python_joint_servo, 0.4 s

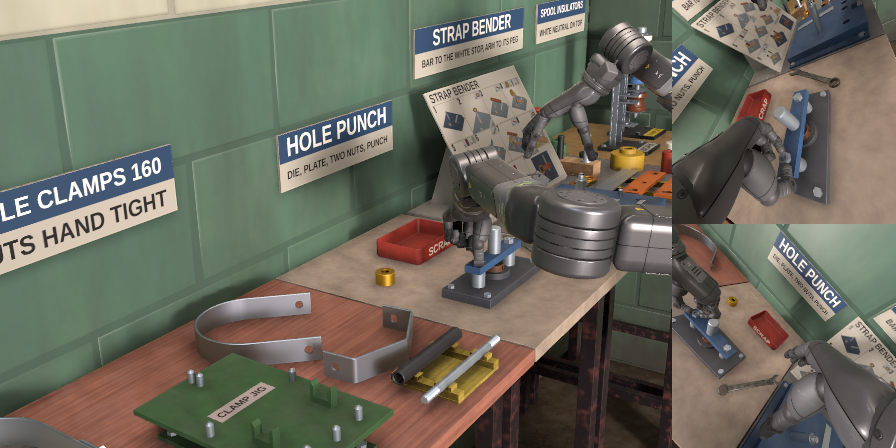R joints 115 58 -71 121 -98 97 -120, 452 -224 205, 0 0 -100, 100 0 0, 96, tips 15 -12 123, 21 106 124, 4 106 125, -13 107 122, -28 104 102. L joints 107 27 -95 85 107 -53 -15, 554 7 60, 0 0 -100, -35 94 0, 7, tips 17 -30 107, 18 -61 108, 7 -43 74, -10 -40 66, -22 -39 60. Torso joints 192. Base. Camera 247 1334 606, 37 -87 -33, -92 -38 -4
right.servo_j([2.010, 1.010, -1.235, 2.106, -1.715, 1.691, -2.086])
right.gripper.move(0.096)
right.move_thumb(0.015, -0.012, 0.123)
right.move_index(0.021, 0.106, 0.124)
right.move_middle(0.004, 0.106, 0.125)
right.move_ring(-0.013, 0.107, 0.122)
right.move_little(-0.028, 0.104, 0.102)
left.servo_j([1.868, 0.475, -1.660, 1.482, 1.864, -0.931, -0.265])
left.gripper.move(0.007)
left.move_thumb(0.017, -0.030, 0.107)
left.move_index(0.018, -0.061, 0.108)
left.move_middle(0.007, -0.043, 0.074)
left.move_ring(-0.010, -0.040, 0.066)
left.move_little(-0.022, -0.039, 0.060)
torso.move(0.192)
base.move(0.000, 0.000, 0.000)

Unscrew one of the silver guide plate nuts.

right.servo_j([2.014, 1.010, -1.233, 2.104, -1.713, 1.693, -2.087])
left.servo_j([2.069, 0.452, -1.897, 1.687, 1.464, -0.834, 0.700])
left.gripper.move(0.000)
left.move_thumb(0.018, -0.037, 0.103)
left.move_index(0.019, -0.055, 0.104)
left.move_middle(0.007, -0.044, 0.069)
left.move_ring(-0.010, -0.040, 0.061)
left.move_little(-0.021, -0.040, 0.056)
torso.move(0.191)
